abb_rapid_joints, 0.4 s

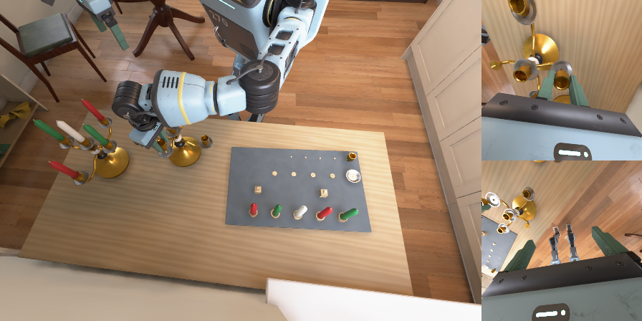R joints 125 21 -71 85 -79 114 -111, 489 -93 404, 0 0 -100, 0 -100 0, 110. L joints 118 27 -96 73 96 -89 157, 596 176 214, 0 1 -100, 93 36 0, 28. Torso joints 443. Base. Camera 659 614 837, -29 -31 -91, -69 72 -3
T_ROB_R: MoveAbsJ [125.3,20.6,-70.8,85.3,-78.8,114.1,-110.8], vmax, fine, tool0;
T_ROB_R: g_MoveTo 110.0;
T_ROB_L: MoveAbsJ [118.2,26.6,-95.9,73.1,95.6,-88.9,157.0], vmax, fine, tool0;
T_ROB_L: g_MoveTo 28.1;
Set_torso [443.3];
Set_base [0.0,0.0,0.0];

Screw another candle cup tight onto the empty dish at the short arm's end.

T_ROB_L: MoveAbsJ [116.1,25.6,-96.2,72.1,94.2,-87.2,157.0], vmax, fine, tool0;
T_ROB_L: g_MoveTo 17.2;
